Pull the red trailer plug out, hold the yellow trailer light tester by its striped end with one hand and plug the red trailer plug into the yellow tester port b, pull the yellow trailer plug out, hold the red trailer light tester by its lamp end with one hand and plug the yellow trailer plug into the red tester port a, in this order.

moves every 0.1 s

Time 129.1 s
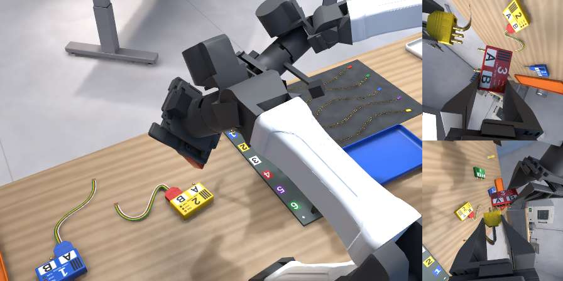C544 R509638403428547449458412477034 L487640389450573546473537411050

R463502494507507509500
R457505494508508509500
R461510496506508506500
R471513499504506501500
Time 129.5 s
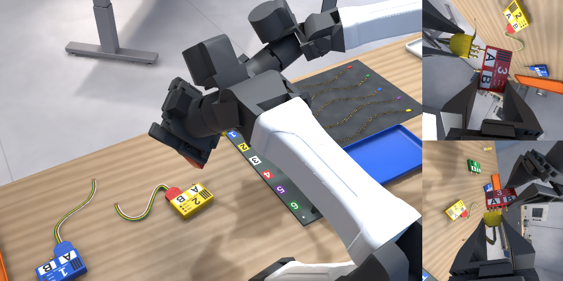C544 R502639401424546454462411474034 L487640389450573546473537411050

R480511501
hold
hold
hold
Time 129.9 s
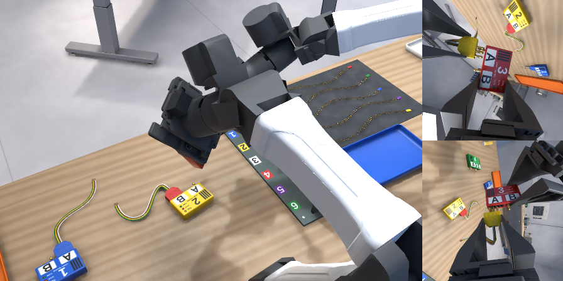C544 R499641402423547457461412473034 L486639389450573546473537411050

hold
hold
hold
hold
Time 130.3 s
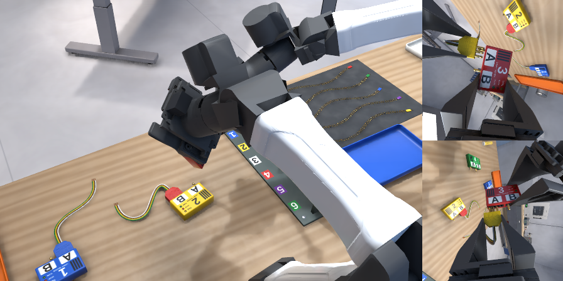C544 R499641402423547457461412473034 L486639389450573546473537411050

hold
hold
R489497500500502503500 L493481507
R486493500501502506500 L493480507507497506500
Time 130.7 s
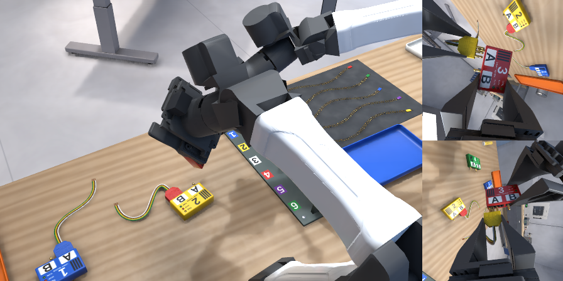C544 R499641402423547457461412473034 L486639389450573546473537411050

R484491501501502508500 L492480507507497507500
R483489501501502509500
R483490501
hold
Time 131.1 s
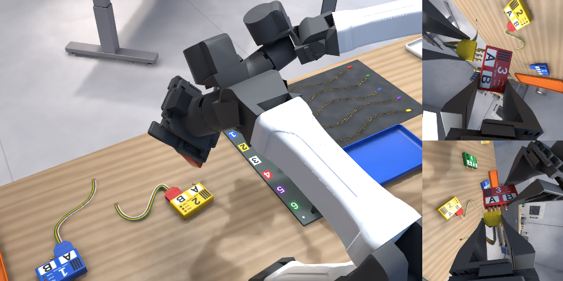C544 R497639402421544457465410473034 L486639389448572546473537411050

hold
hold
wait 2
L495480508
R490500500 L496480509508499506500
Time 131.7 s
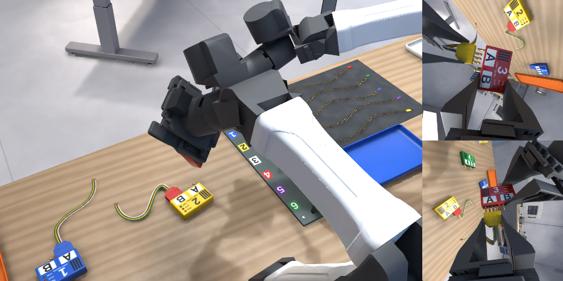C544 R497639402420543457466410473034 L486639389448572546473537411050

R490500500501502502500 L496479510
R490500501 L496479510
hold
hold
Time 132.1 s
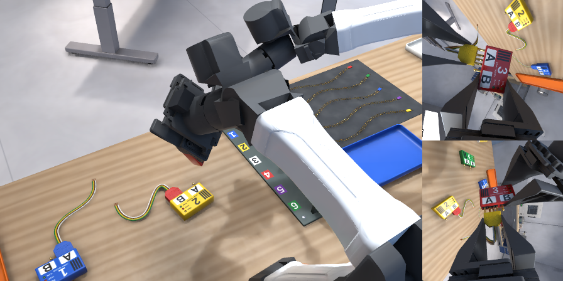C544 R496639402420543458466410473034 L486639390448572547472537411050

R491501500500502502500 L494480507507498505500
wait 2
R495512497503499500500 L492471515514497506500
R499521495506497498500 L490463522519496506500
R499523495 L490461523520496507500
R499523495506497497500
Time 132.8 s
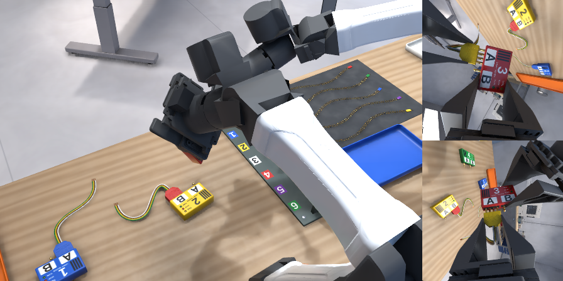C544 R496639402420543458467410471034 L486638390448571547473539412050

L491462521
hold
hold
R499522490500499495500 L494469522516500505500
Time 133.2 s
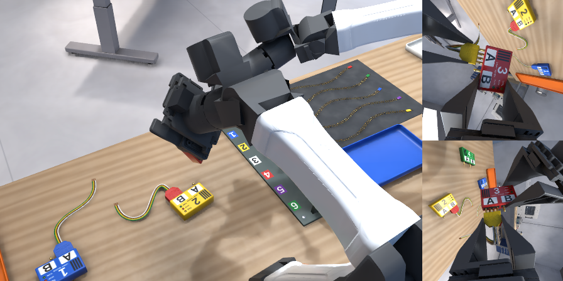C544 R496639402420542458469410469034 L486638390447571547474539412050

R498522486499499494500 L496473524516502503500
R499524479498497493500 L497466532521503503500
R500526472498495492500 L498458540526504504500
R502530466498494491500 L499450546530506504500
R504534460497492490500 L501444552534507504500
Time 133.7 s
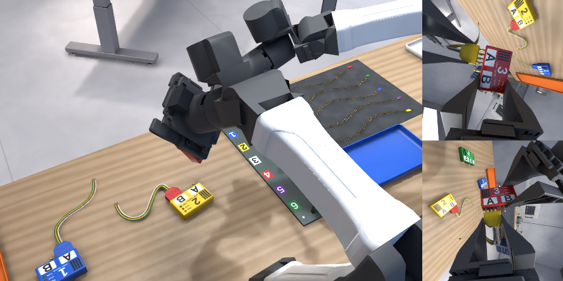C544 R496638402420542458469410469034 L486638391447570547474540412050

R506537455497491489500 L503440555536509504500
R508540449497489488500 L506432560540511503500
R513543434495485487500 L515414573550516502500
R520547417493479486500 L527393587561523500500
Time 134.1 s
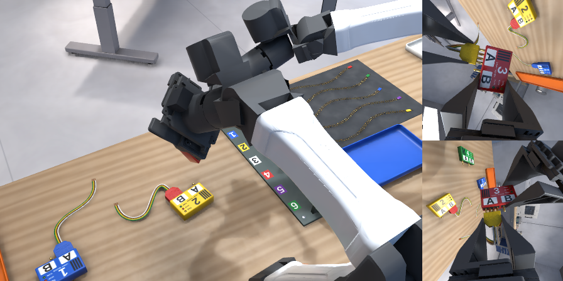C544 R495638401420542458469410469034 L486638391447570548474540412050

R529550400491474484500 L541372598571531498500
R536553384489469483500 L555350606580540497500
R544555369487464481500 L570331609588548495500
R551557357486459480500 L583316610593555494500
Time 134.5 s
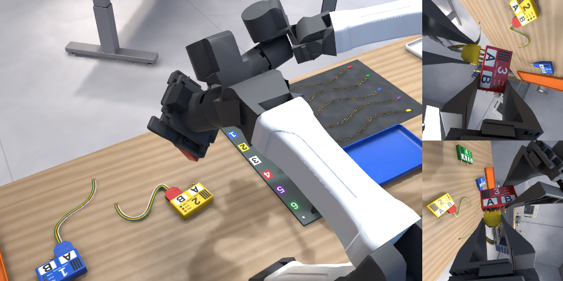C544 R495638400420541457470410469034 L486637392447569550473543414050

R552558357
R552558364486461479500 L579326604588551494500
R550554382488465480500 L566347598579543496500
R500500500500500500500 L500500500500500500500
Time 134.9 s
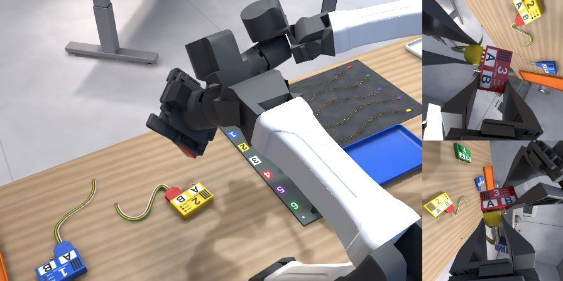C544 R494637400419540457471409469034 L485635394448567553472545415050

hold
hold
hold
L502497504
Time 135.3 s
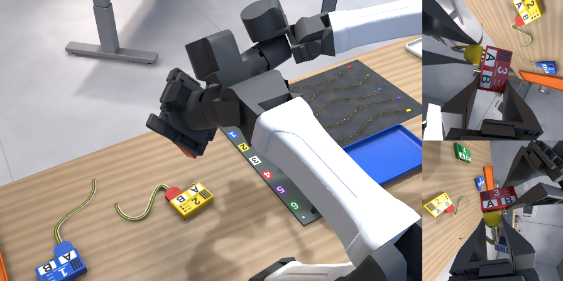C544 R493637402418540459471409470034 L484636392446568550471541413050

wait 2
R510511476499493495500 L505480521515503498500
R516522463499490492500 L505464535524505499500
R518536452497488488500 L508447548533508500500
R519549441496486484500 L512429560543512500500
R524553426494481483500 L522409573553518499500
R530554408492476482500 L533387585563526498500
R536554391490470481500 L547366593573534496500
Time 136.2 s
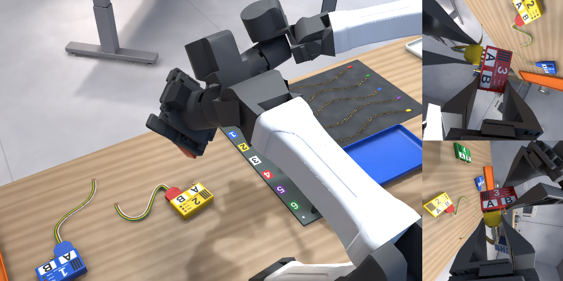C544 R494637401419540459471409469034 L485636393447567551472543414050

R544555373488464481500 L561343600582542495500
R554557356486458479500 L580320603591553494500
R564560343484453477500 L598302604599562493500
R565561344 L599301603598563494500
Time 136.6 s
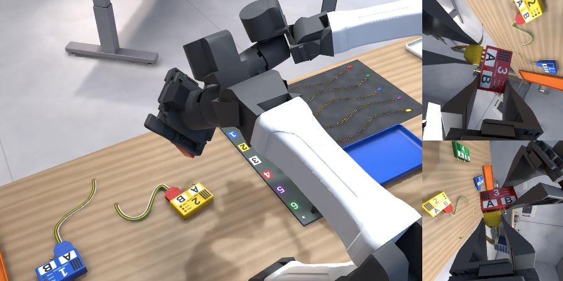C544 R493637400419540458472409469034 L484635394447566553473546416050

R564561350485455477500 L595309601595560495500
R500500500500500500500 L500501499499500500500
hold
hold
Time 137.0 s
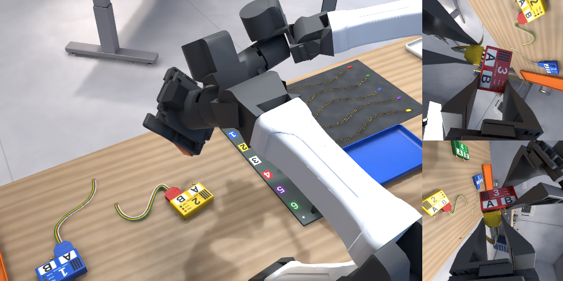C544 R492637401417539460472409468034 L484635393447566553471545415050

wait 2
R510512481499494495500 L503481518513501499500
R515524470498491491500 L504464533523504500500
R518539456497488486500 L507447546532507501500
R521552440495485483500 L512429558541512501500
R526556422493480481500 L522409571551518500500
R533557404492475480500 L535388582562526499500
R539558387490469479500 L548366590571534498500
R548559369488463478500 L564344596580543497500
R561562349485456475500 L586317597590556496500
R574565333483449473500 L606296598598567495500
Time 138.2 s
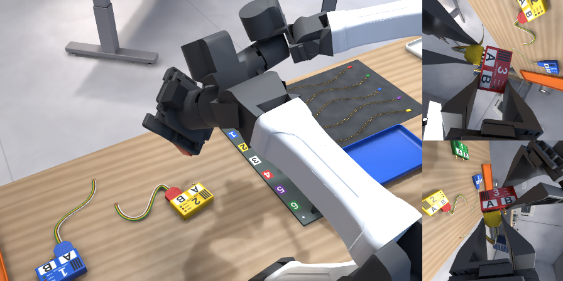C544 R492636401418539459473409468034 L484635394447565554472547416050

R576566332482449472500 L609295597598569495500
R573566339483451472500 L603302596595566496500
R500500500500500500500 L500501499499500500500
hold
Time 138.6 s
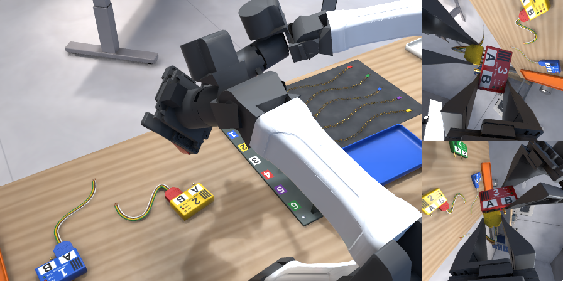C544 R492636400417539459474409467034 L484634394447564555472548417050

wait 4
R510513480499494495500 L504481520514501500500
R516524472498491490500 L505464533523504501500
R522534462497488487500 L508447545532508502500
R528543450496484483500 L513429557541512502500
R533551433494479480500 L523409569551519502500
R539559414492474478500 L535388580561527501500
R547567395489469475500 L549367588570535500500
R556574376487463473500 L566344593579545499500
R571579353484455469500 L592316594590560497500
R585582333481448466500 L615292594599573496500
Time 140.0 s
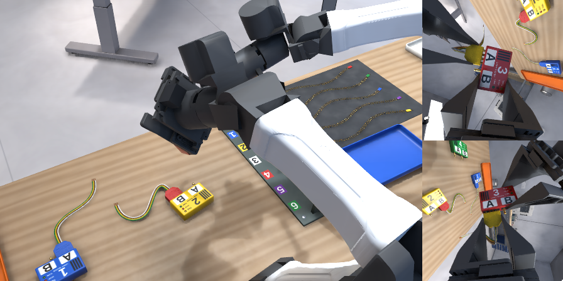C544 R492636401417539460474410466034 L483634394447564556471548417050

R586582333481447466500 L617289593599574497500
R582581339481449467500 L612295592596571498500
R500500500500500500500 L500500500500500500500
hold
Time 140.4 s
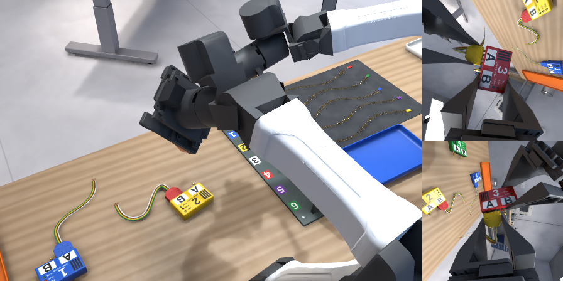C544 R492636401417538460474409467034 L484634395449563558470550419050

hold
hold
hold
R504503489
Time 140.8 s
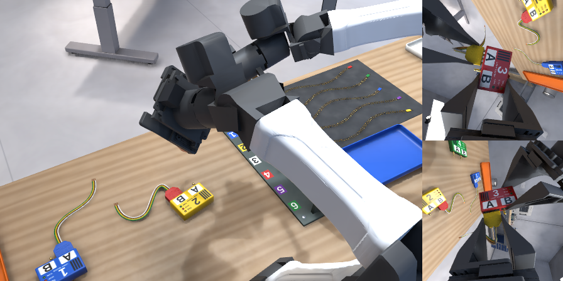C544 R491635403416538462474409467034 L483635393447565555469546417050

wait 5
R509515480499494494500 L503480520514501500500
R515526472499491490500 L503463532523504501500
R520536463498488486500 L507446544532507502500
R526545451497484483500 L511428555541512502500
R531552434495480481500 L522408567550519502500
R536557415493474479500 L535387577560526501500
R542562397491469477500 L549367584569535500500
R551568378489463475500 L567344589578545499500
R568574352486454471500 L597314588590562498500
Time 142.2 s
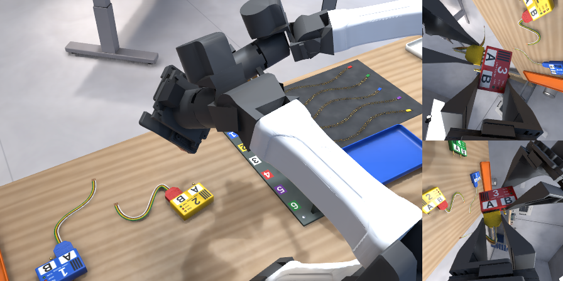C544 R492635402416538461475410466034 L483634394448563558470549418050

R584580330482446467500 L624288585599578497500
R586582328481445466500 L628286583599580497500
R582581333481446466500 L623292582595576498500
R500500500500500500500 L500500500500500500500
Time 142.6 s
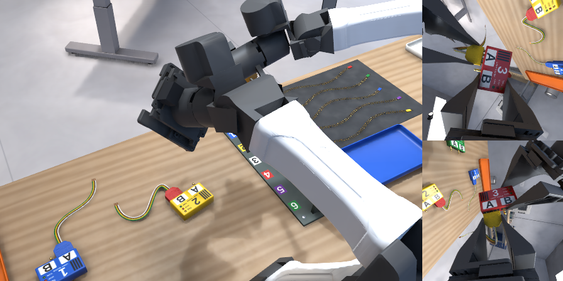C544 R491634401416538462476410465034 L483632397449560561468553422050

hold
hold
hold
hold
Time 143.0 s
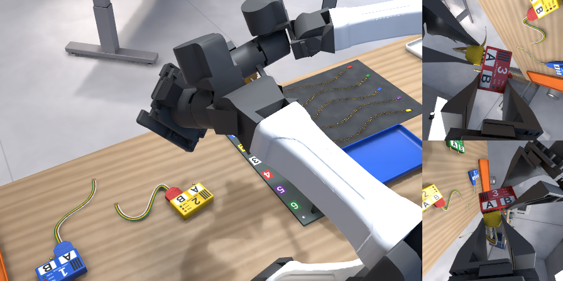C544 R490633404414537464476410465034 L482633394448562559468549419050

R505505489 L501499505
L503498507
R506519480499495494500 L504486516510501499500
R507538469499493490500 L504469528519503501500
R511548458499490486500 L507452539528507502500
R514554447498487484500 L511435549536511503500
R520561431497482481500 L521416560545518503500
R528569413495477479500 L533395570554526502500
R536578395494472476500 L547375577563534502500
R545586377492466472500 L564355582571544501500
R562596352489458468500 L591328581581560501500
R583606325486448462500 L624299577592578500500
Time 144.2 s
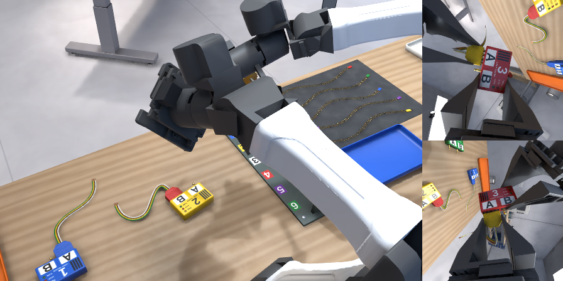C544 R490634402415537463477410464034 L482632396448559562468553422050

R590609318485446460500 L635292575594584501500
R588608322 L633294574592582501500
R500500500500500500500 L500501499499500500500
R500500500
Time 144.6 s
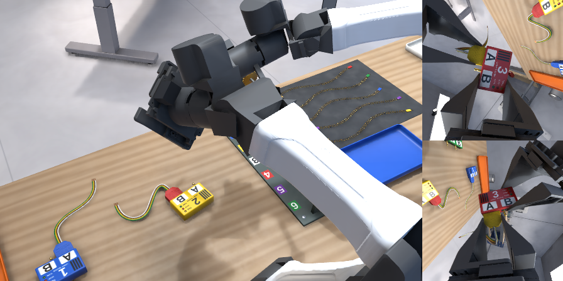C544 R490634401414536463478410463034 L482631397449557564466555424050

hold
R502501498
hold
R504503491 L500498505
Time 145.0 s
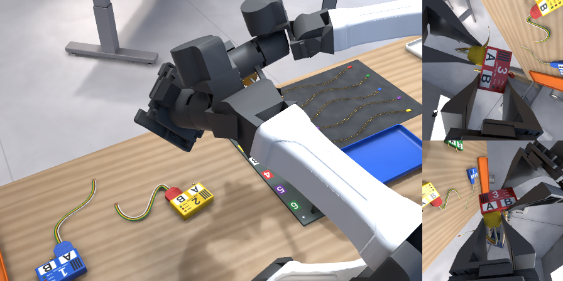C544 R489633404413536466477410463034 L481632395448560562466551421050

R504502491500497499500 L501498505503498498500
R501493500500500502500 L500508495497496498500
R497482511501503506500 L498520482489493498500
R496478514501504507500 L497524478486492498500
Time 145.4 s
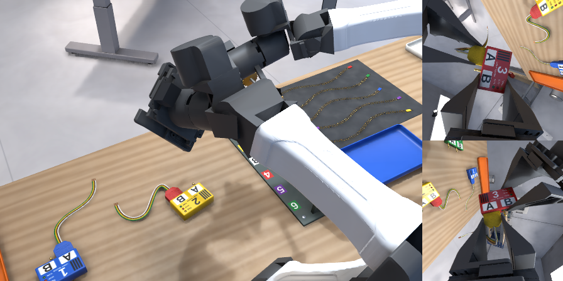C544 R489633404413536466477410463034 L481633395448560561466551421050

L498523478
R500488500501500504500 L499511491494495498500
R505499488500497500500 L502496506504499498500
R506502485499496499500 L502491511507500498500
R506503485499496498500 L502491511
L502491511507500498500
hold
hold
L501493508505500499500
L500496504503500499500
L500499501500500500500
L500500500
hold
hold
R504502490
R502501495500498499500
R501500499500500500500
R500500500
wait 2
R501500493499498501510 L502501499500500498500
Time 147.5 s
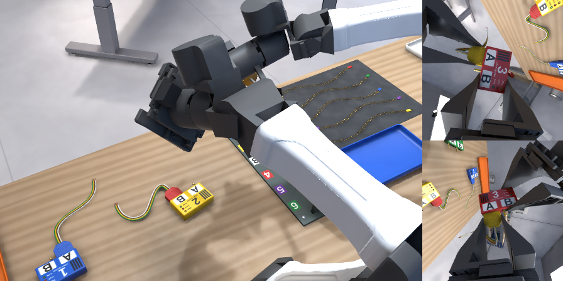C544 R489633404413536466477410463034 L481633395447560560466550421050

R502498489497497501500 L503502498500501497500
R503490494497498503500
R505481501498499505500 L503502499
R509479503500499506500
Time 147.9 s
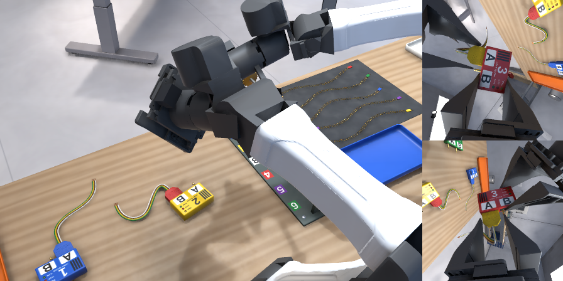C544 R489633404413535466478410464044 L481633394448561560467550420050

R515479503501498506500
R523477497502498506500
R530475493503499507500 L503504498499501496500
R537474489501500507500 L509524490494499486500
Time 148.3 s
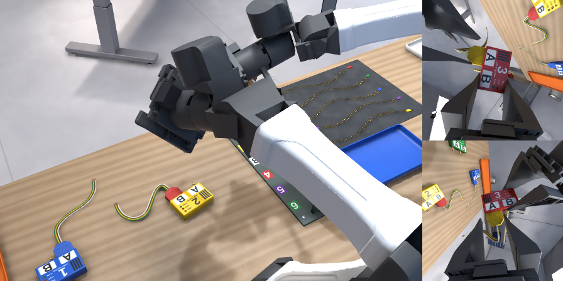C544 R492634404413536466477410463044 L481633394448561560467550420050

R539474487500501507500 L516546480488498475500
R523477488502500508500 L523563470482499466500
R503478489504499510500 L530572462477501459500
R490479493504499511500 L537571460476501455500
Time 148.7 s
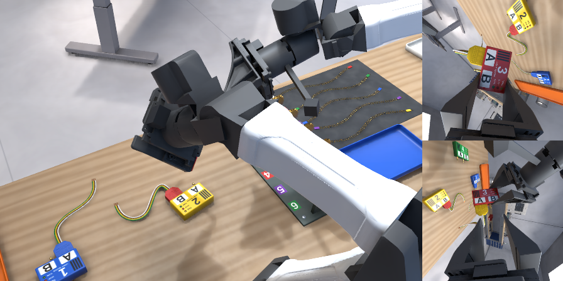C544 R502630401413534465480410463044 L483645388460577550480545413050

R489481497505500510500 L539562462477501455500
R489482498504500509500 L536548468480501456500
L531537473482500458500
L527531477482498458500
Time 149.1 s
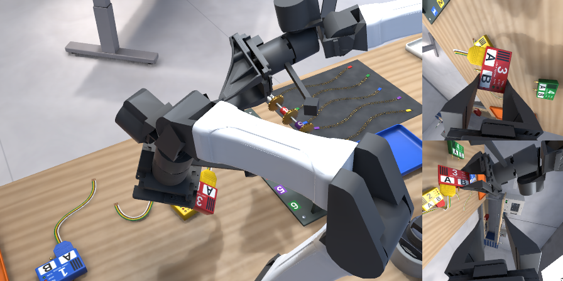C544 R501628401412531465484410461044 L489662379494595529498529404050

L525527479482497458500
L523523481482497458500
L520518483482496458500
L517514486484496461500
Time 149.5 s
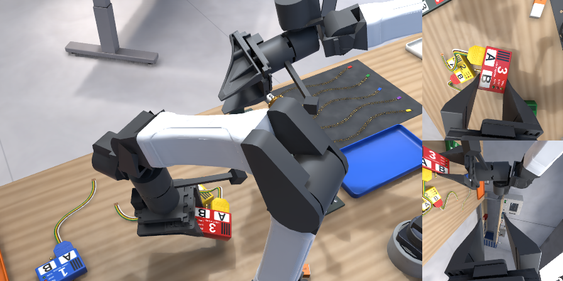C544 R501627401411530465485409460044 L494672372531595509509507401050

L516511489486496466500
L515516492491497476500
L513522495
L511525497
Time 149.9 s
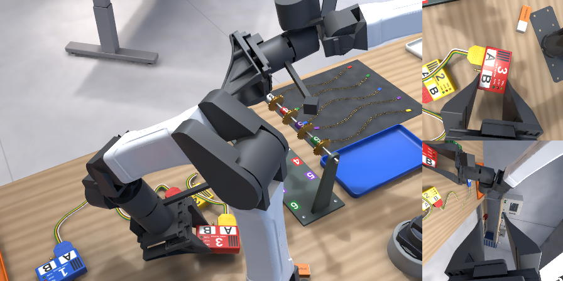C544 R501627401411530465485409460044 L497678369554584498512490401050

L510528496
L505529495501500498500
L500527494500501500500
L499524495
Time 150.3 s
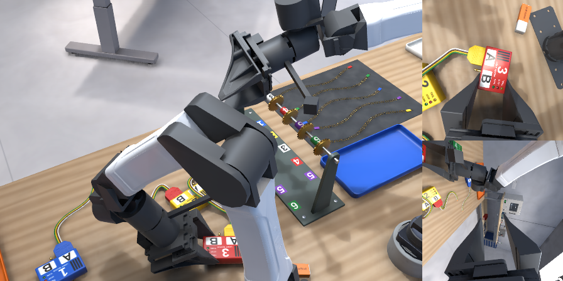C544 R501627401411530465485409460044 L500685367557582497512488401050

L499520495500502501500
L500516495
hold
hold
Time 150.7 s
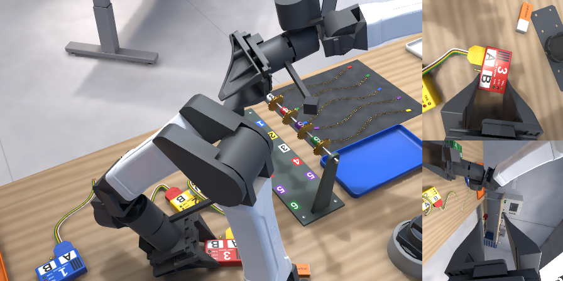C544 R501627401411530465485409460044 L501686367558581497512488401050

L496515497
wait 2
L497512496500502502514
L499510495499502501500
L499509495
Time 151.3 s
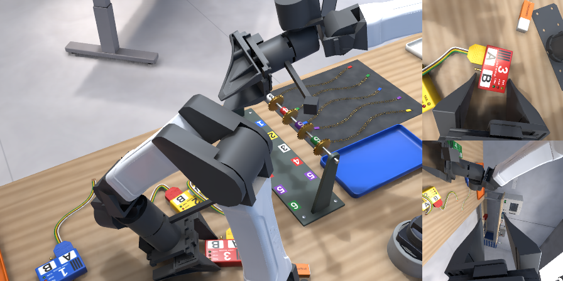C544 R501627401411530465485409460044 L501687367558582497512488401064

L499505495
L497496496499502501500
L495486498500502502500
L494476498500502503500
L494467497501503505500
L490457495503507514500
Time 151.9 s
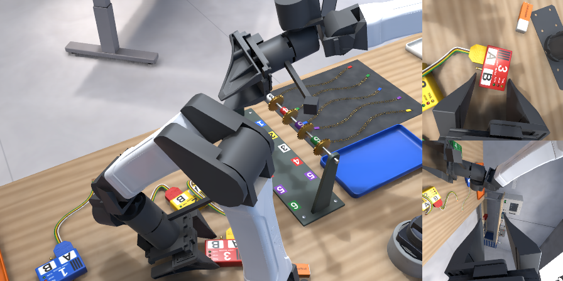C544 R501627401411530465485409460044 L500684367557582497512489401064

L488450491505512524500
L486446487506514531500
L486447485506515535500
L489454484504513531500
